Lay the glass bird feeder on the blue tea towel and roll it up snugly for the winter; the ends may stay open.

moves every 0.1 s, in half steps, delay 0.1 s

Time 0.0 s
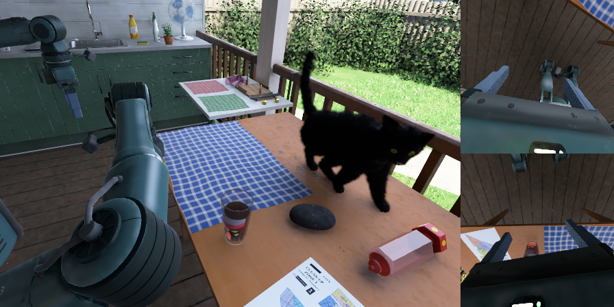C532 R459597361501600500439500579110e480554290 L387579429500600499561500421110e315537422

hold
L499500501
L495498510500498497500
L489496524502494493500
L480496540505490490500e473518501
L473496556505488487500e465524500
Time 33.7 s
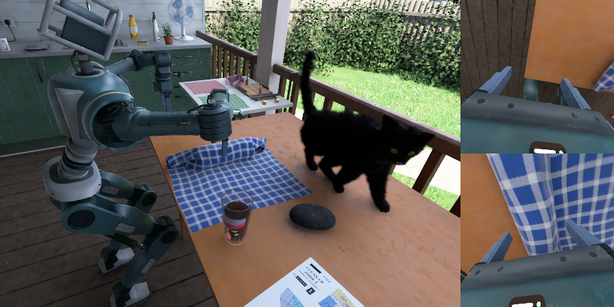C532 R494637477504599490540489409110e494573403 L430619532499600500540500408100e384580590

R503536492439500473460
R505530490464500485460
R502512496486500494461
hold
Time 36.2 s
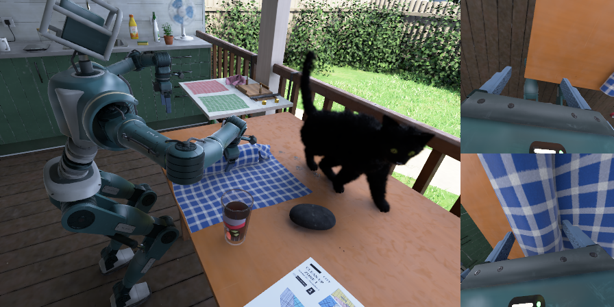C532 R499641465482590540536544417102e480584374 L430619532499600500540500408100e384580590

R497484511404500456500
R497504511408500458470
R501526501423500465500
R505536490446498474460e516492614
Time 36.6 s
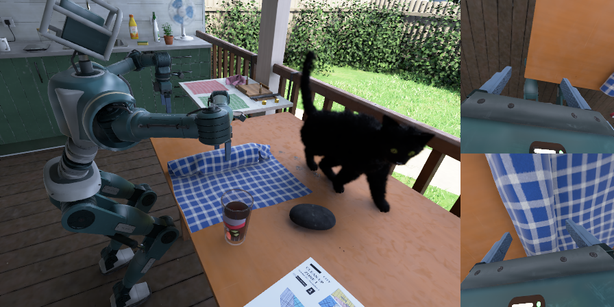C532 R499637467510597477538475411106e495573405 L430619532499600500540500408100e384580590

R503526492472498488460e507502554
R500508497492500497462e501498516
hold
hold
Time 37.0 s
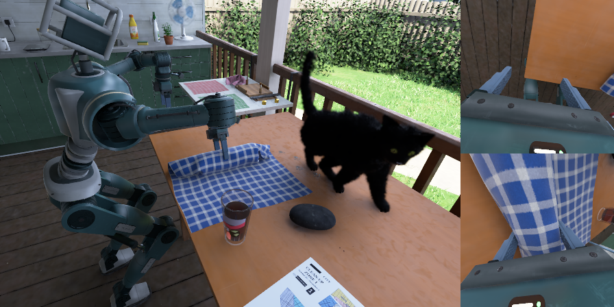C532 R499642466521586454534449421076e497573420 L430619532499600500540500408100e384580590

hold
R502502496510500505500
R506498486535500517500
R511496476561500527500
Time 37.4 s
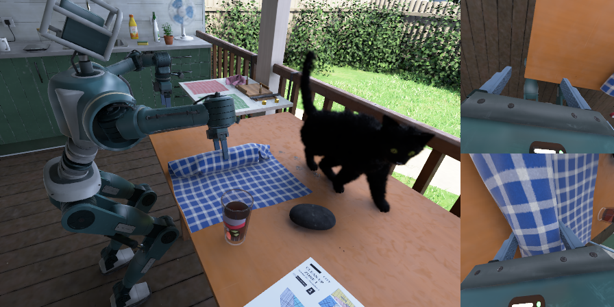C532 R499642466520587456535451420076e497572419 L430619532499600499540500408100e384580590

R512498469580502535500
R512502469585502538500
R511508468585500538500
R509512472575500533500
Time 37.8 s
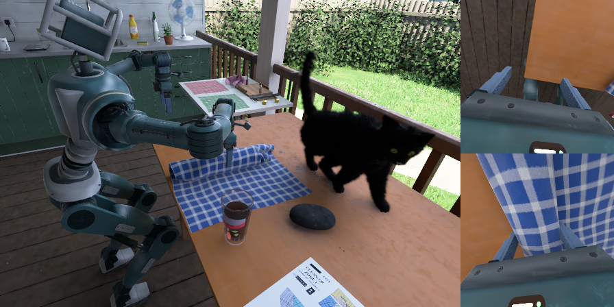C532 R502640460498600503540504408076e488580385 L430619532499600499540500408100e384580590

R508512479556502524500
R506508486535502514534
R506502492
R503490497489500494500
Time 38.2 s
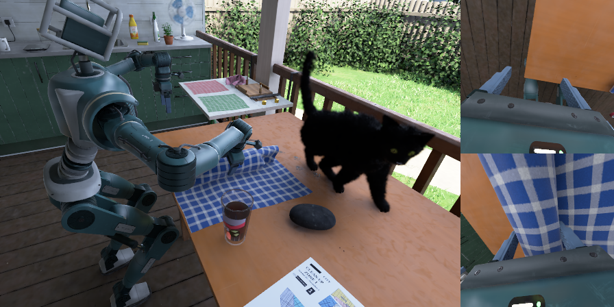C532 R503642456481588544535548419081e474586368 L430619532499600499540500408100e384580590

R501472499450498479500
R500466500418498465500e572454586
R500476508404500456500
R497496511404500456470
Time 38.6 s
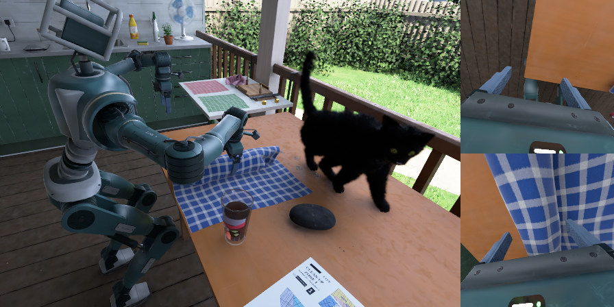C532 R503638455492598516540517410110e482582376 L430619532499600500540500408100e384580590

R500522503418498462500
R504538493439498473460
R503528492468500486460
R502512496489500494464
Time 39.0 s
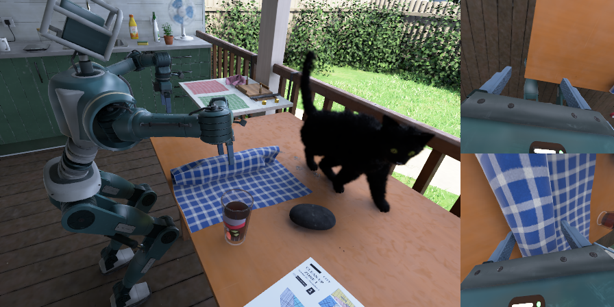C532 R504641456519589458536454418086e496576405 L430619532499600500540500408100e384580590

R500504497
R500504494507500504500
R505502485531502515500
R508498476554502526500
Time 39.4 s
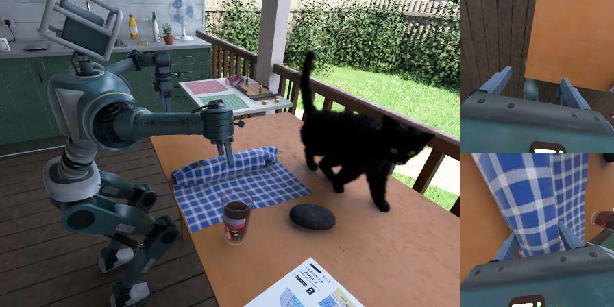C532 R504641456521587455535451420076e496576407 L430619532499600499540500408100e384580590

R512498469575500533500
R514502468585500538500
R512508469585500538500
R509512472580500535500
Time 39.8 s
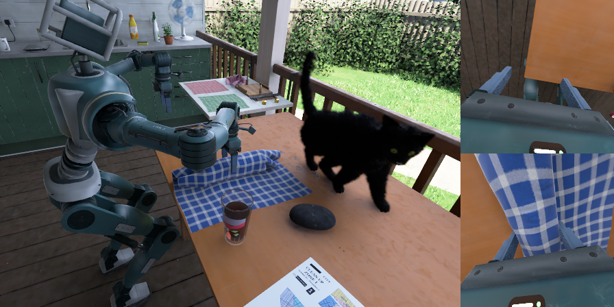C532 R506640450500600500540500408076e483582378 L430619532499600499540500408100e384580590

R509514478561502527500
R508512485541502517534
R506506492
R503496494494500497500
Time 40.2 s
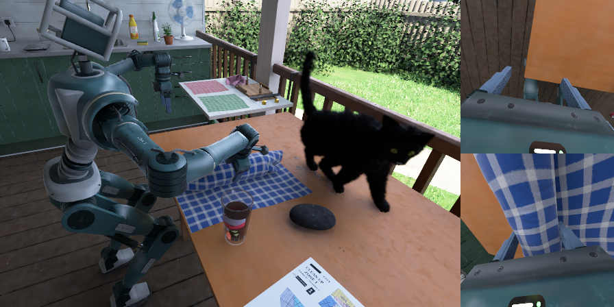C532 R508641446481588543535547419077e470587364 L430619532499600499540500408100e384580590

R501472499458498482500
R500462500425498467500
R500474508402500455500e592458603
R498494513398500453470e602450640
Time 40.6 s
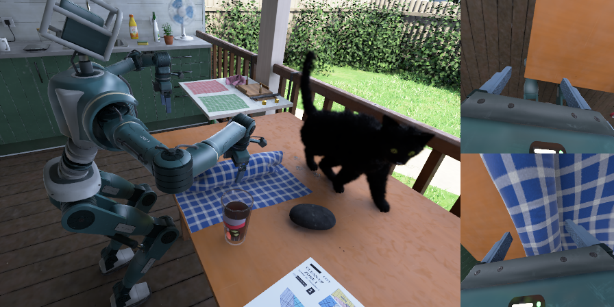C532 R508638445491598518539521410110e476585369 L430619532499600500540500408100e384580590

R501520504412498459500e582468634
R503536492437500471460e551494601
R503530489468500483460e523500550
R502512496490500495461
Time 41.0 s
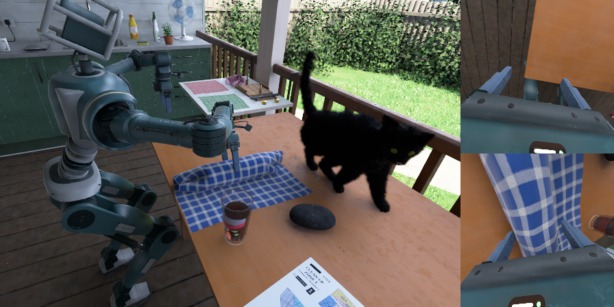C532 R508641445518589458535454418089e492579394 L430619532499600499540500408100e384580590

hold
hold
hold
R502502496506500503500
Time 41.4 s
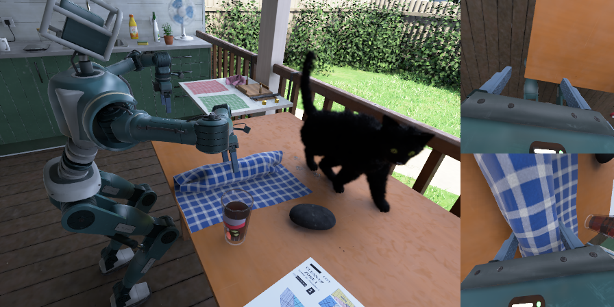C532 R508642445521587454534450420076e493579397 L430619532499600499540500408100e384580590

R505500487529500514500
R508496479554500526500
R511496471575500533500
R512502469582500538500
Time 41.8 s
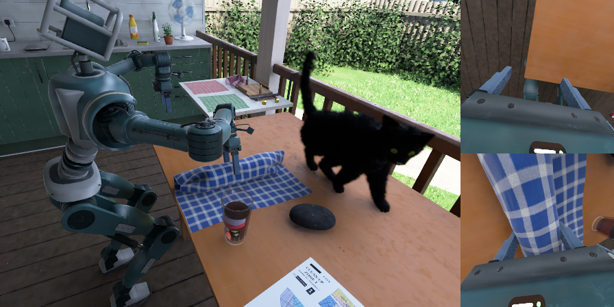C532 R509641443513595472538469413076e488580385 L430619532499600499540500408100e384580590

R512508469585502538500
R511512471580502535500
R509512478560502526500
R506510486541500517500
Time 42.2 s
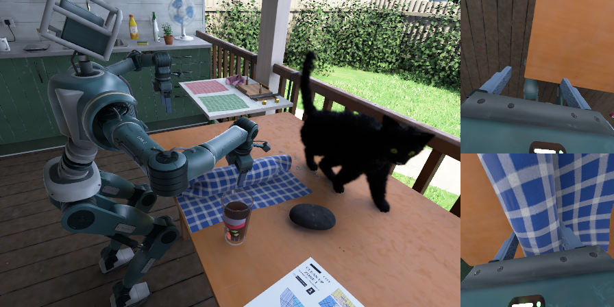C532 R512641437487595529538531413076e470587364 L430619532499600499540500408100e384580590

R504508493520500509500
hold
R500504500500500500500
hold
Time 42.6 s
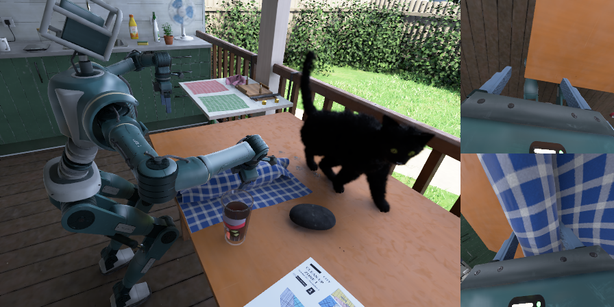C532 R513641435480586546534550421076e466588361 L430619532499600499540500408100e384580590

hold
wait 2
R501502499499500499535
R503498497490498495500
R503482497459498483500
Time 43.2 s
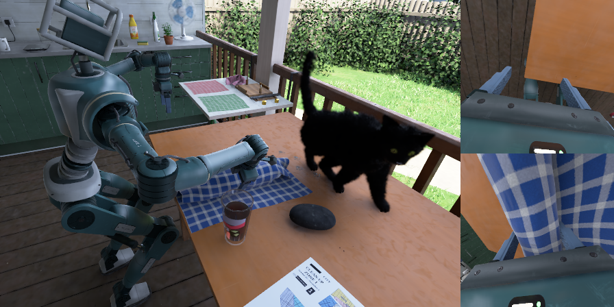C532 R513641435480587546534550420076e466588361 L430619532499600499540500408100e384580590

R500466500426498468500
R498472507404498456500e577470573
R497490514397500452477e599458608
R501518507411500458500e589468612
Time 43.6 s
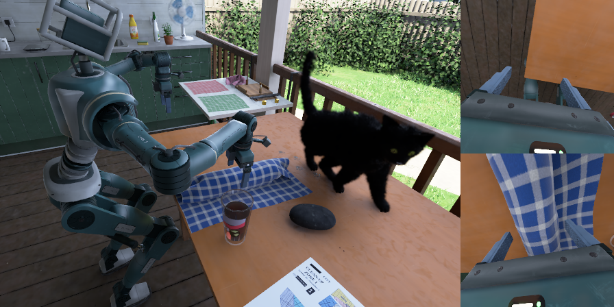C532 R512637435498600502541502409110e475585369 L430619532499600500540500408100e384580590

R504534493434500468460e560490587
R503530489464500485460e531502550 L501498499
R502514496487500495462e511504517
hold
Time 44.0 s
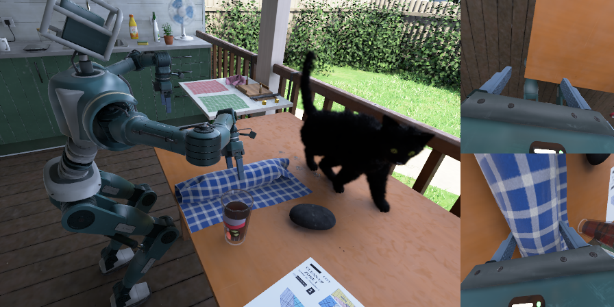C532 R513642435520587454534450421079e489581387 L430619532499600500540500408100e384580590

R500506497506500503500
R503502492529500514500
R505500487554500526500
R506502483577500535500
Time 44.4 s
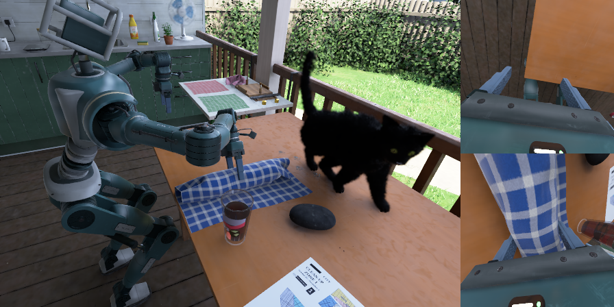C532 R513641434518589459536455418077e487582384 L430619532499600499540500408100e384580590

R506504483588500538500
R506510483589500539500
R506514483584500536500
R506514489564502527500
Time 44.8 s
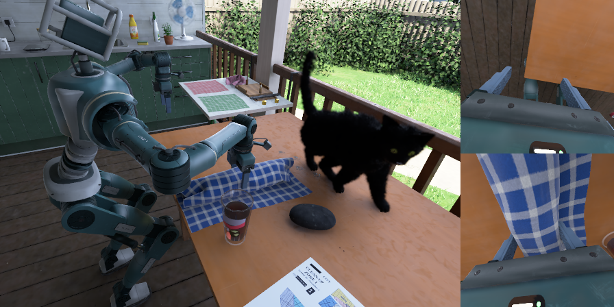C532 R514640430494599513540514409077e471586365 L430619532499600499540500408100e384580590

R504512493543502517533
R503506497
R503494497499500499500
R503474497462500483500
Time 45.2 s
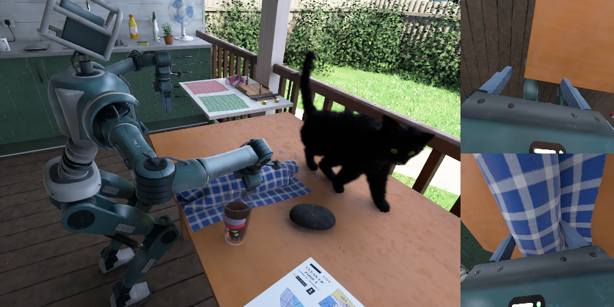C532 R515643428480587544535549420091e465588360 L430619532499600499540500408100e384580590

R501464499427498467500
R500472506404498456500
R498492513398500453470e591470588 Le500502500
R500518506412500459500
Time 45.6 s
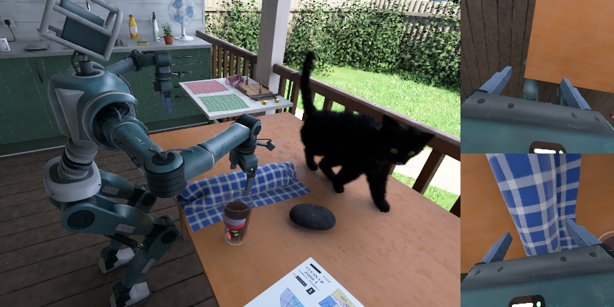C532 R515637428499600501541502409110e472586366 L430619532499600500540500408100e384580590

R506534495434500468460
R505532490465500483460
R502512496487500495460
hold
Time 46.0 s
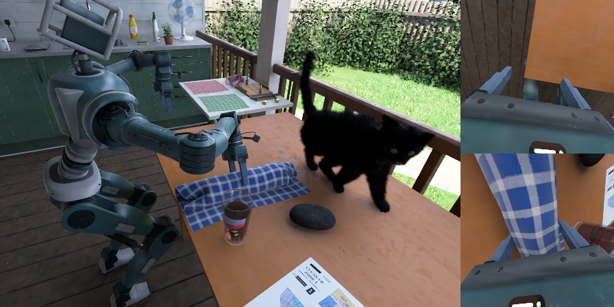C532 R516642428521587454535450421082e486583381 L431619532499600499540500408100e385580590

hold
hold
R501500499506500503500
R503496494528500512500
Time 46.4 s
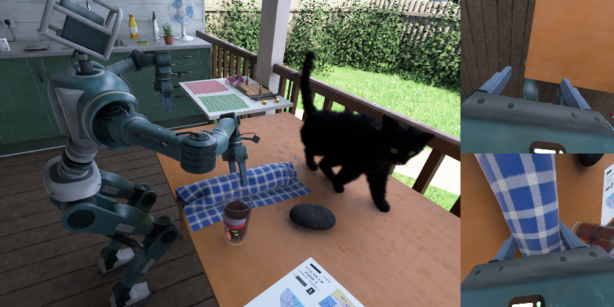C532 R516642428520586454535449421076e486583382 L430619532499600499540500408100e384580590

R505494490552500523500
R505494485573500533500
R505498485582500538500
R506504486584502536500
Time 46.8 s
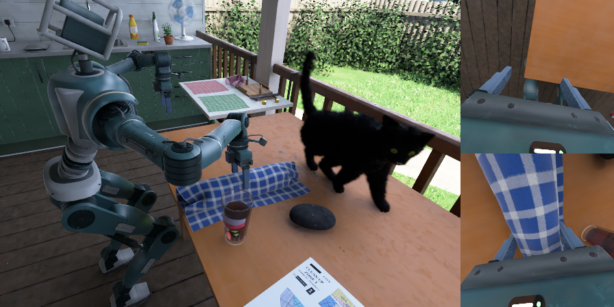C532 R516641426507598484540483410076e476585369 L430619532499600499540500408100e384580590

R505508487578502533500
R503508492560500526500e468512481
R503506494539500518534e486510494
R500502497
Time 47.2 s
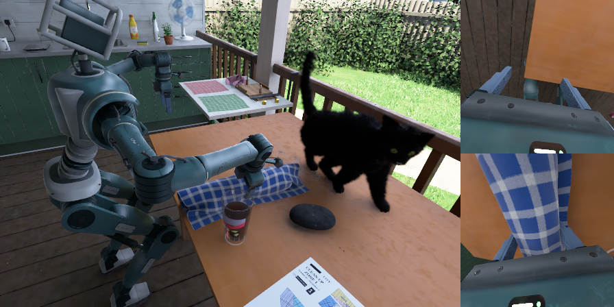C532 R518642423484591538536541416076e464588360 L430619532499600499540500408100e384580590

R500494497497500500500
R500478497461498482500
R501466499426498468500
R498472507402498457500
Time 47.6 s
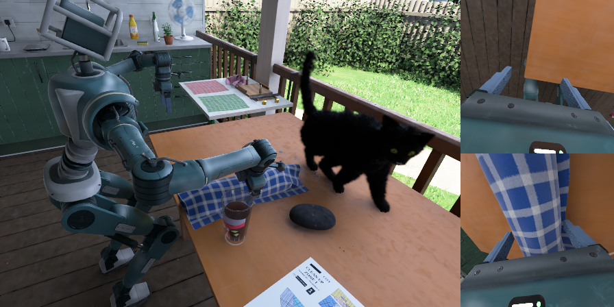C532 R518640422484592536537539416105e464588360 L430619532499600499540500408100e385580590

R497492514395500453470e584476575
R500520506412500459500e580480579 Le497496500
R503536494434498468460
R506528489465500483460
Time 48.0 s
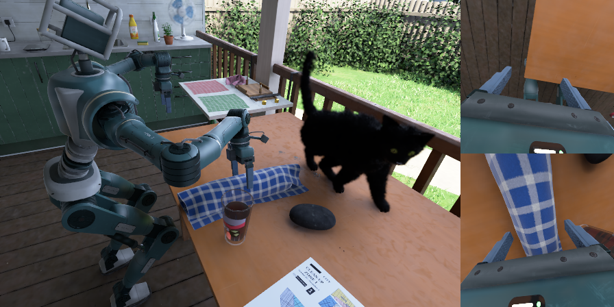C532 R517639424514594469538466414100e479584373 L430619532499600499540500408100e384580590

R502512496487500495460
R500502497497500500468
hold
R500506500501500501500
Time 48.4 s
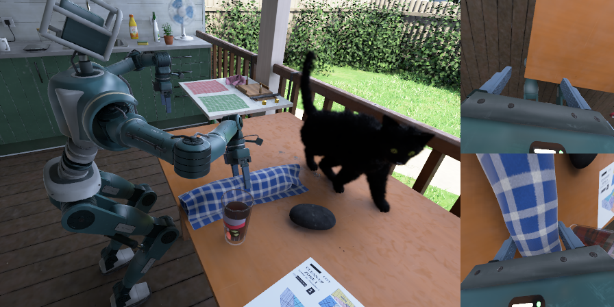C532 R518641423521586454534449421076e483584377 L430619532499600499540500408100e384580590

R500504497506500503500
R502502493528500515500
R503500489554500526500
R505500485574502535500
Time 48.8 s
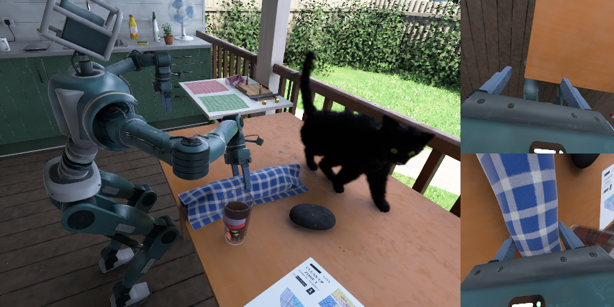C532 R518641422518590459536455418076e481584375 L430619532499600499540500408100e384580590

R505504485585500538500
R505510487589500539500
R503514489584500536500
R503516492566500529500
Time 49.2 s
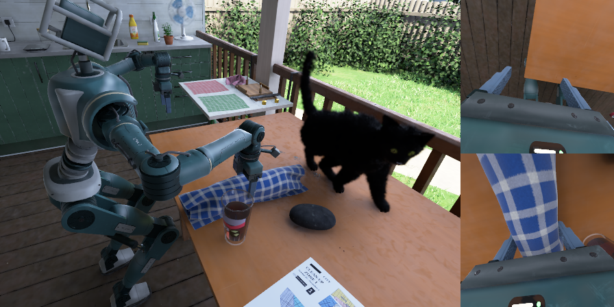C532 R519640419494599513540514409076e467588361 L430619532499600499540500408100e384580590

R502516496543500520500
R500512500521500511500
hold
hold
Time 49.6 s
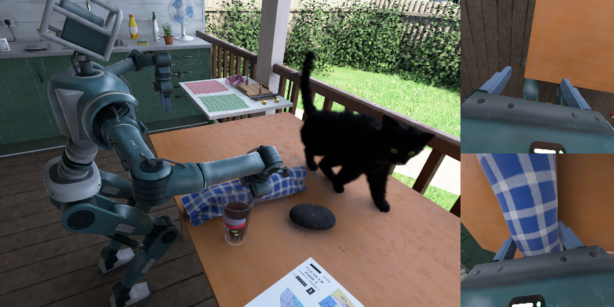C532 R520641417480587545535549420076e464588359 L430619532499600499540500408100e384580590

hold
R500508503500500500534
hold
R500504503497500500500
R501488499487500495500
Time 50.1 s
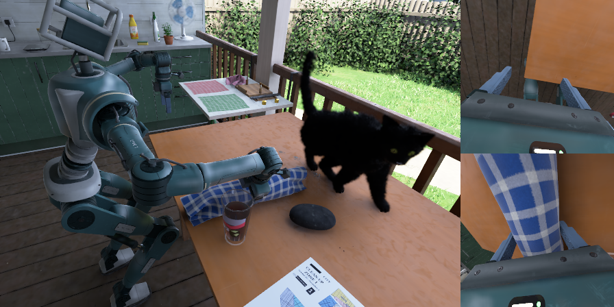C532 R520642418480587545535549420088e464588359 L430619532499600499540500408100e384580590

R503476494476500487500
R504458493468500478500
R504436493466504469500
R503412497469506461500
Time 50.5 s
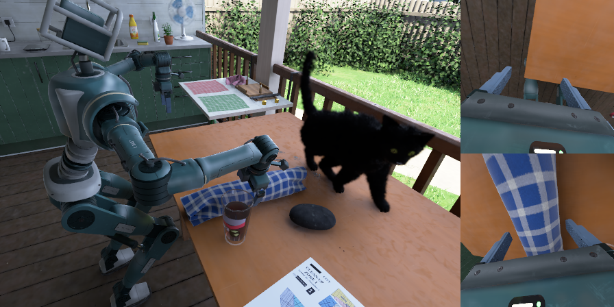C532 R521638417488594531538533414110e463588359 L430619532499600499540500408100e384580590

R501396501477506455500
R498390507487504454500
R497394511494502459500e496506498
R497408508501500472500
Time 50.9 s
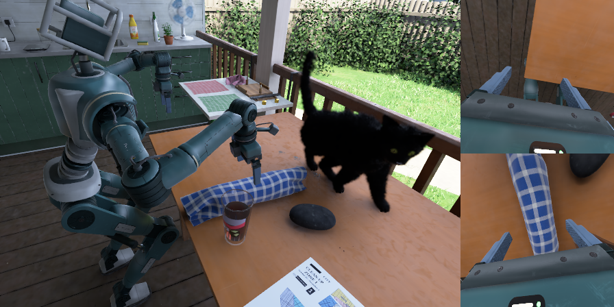C532 R521617417519597514540506408110e461588358 L430619532499600499540500408100e384580590

R500426506505500482500
R500458503
R500486500
R500500500500498500500
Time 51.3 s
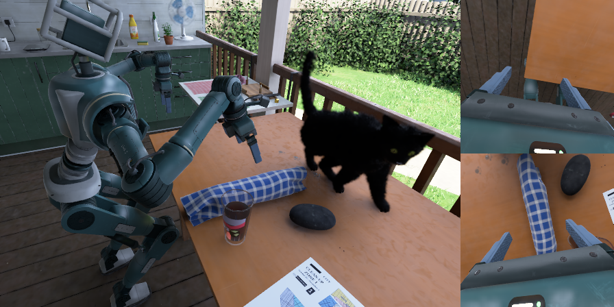C532 R520602418534593515540500408110e461588358 L430619532499600500540500408100e384580590

hold
R500500500500500500500
hold
hold
